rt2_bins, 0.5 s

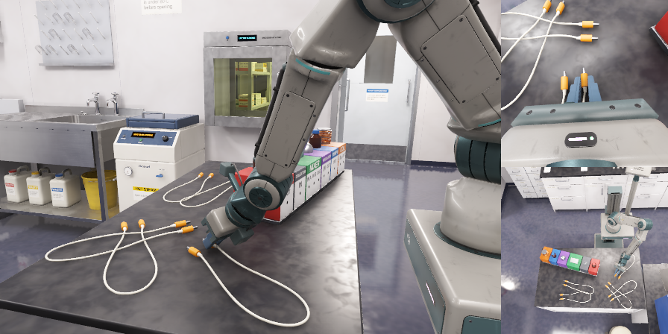R 567 15 871, 60 -37 -71, -53 -85 -1, 12. Base. Camera 319 667 1203, 24 -94 -24, -97 -25 1

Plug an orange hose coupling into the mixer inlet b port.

0 100 113 195 147 146 151 255 128 128 128
